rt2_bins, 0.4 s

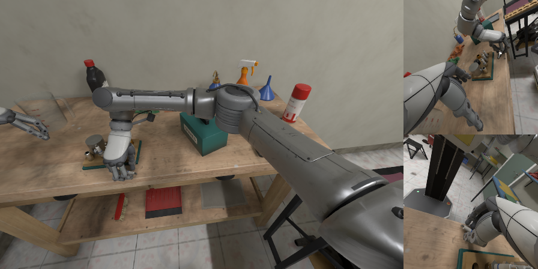R 495 189 179, 0 0 -100, -95 30 0, 19, tips 16 33 135, 26 68 135, 6 68 135, -11 44 72. L 539 474 303, 1 0 -100, -58 82 -1, 104, tips 9 10 133, 25 -112 135, 6 -113 135, -11 -113 131. Base. Head -8 42. Camera 138 -8 645, 73 -10 -67, -14 -99 0

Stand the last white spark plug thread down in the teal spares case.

0 128 128 126 128 128 128 208 128 128 128 128 128 128 128 128 128 128 128 128 128 128 128 128 128 128 0 128 128 128 128 128 128 128 128 128 128 128 128 128 128 128 128 128
